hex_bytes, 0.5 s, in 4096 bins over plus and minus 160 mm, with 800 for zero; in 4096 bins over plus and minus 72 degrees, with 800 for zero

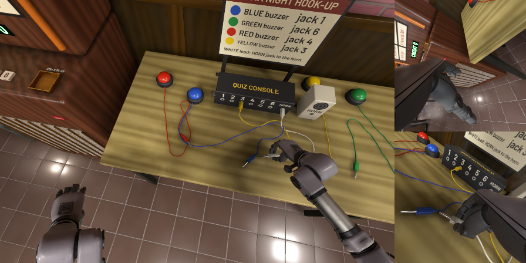R 331 773 226, -18 98 -3, -9 1 100, 10, tips 15 34 124, 22 59 125, 5 59 125, -12 41 58, -27 39 53. L -407 687 17, -40 92 -5, 17 2 -98, 96, tips 15 12 123, 26 -105 124, 5 -106 125, -16 -106 122, -40 -102 103. Base. Camera 819, 0 92 40, 100 0 0

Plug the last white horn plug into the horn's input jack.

4C393562A7A3825BEEFFF8008008008008008008008008007FE80E7F17FD80D7F0800800800800800800000800800800800800800800800800800800800800800800800800800
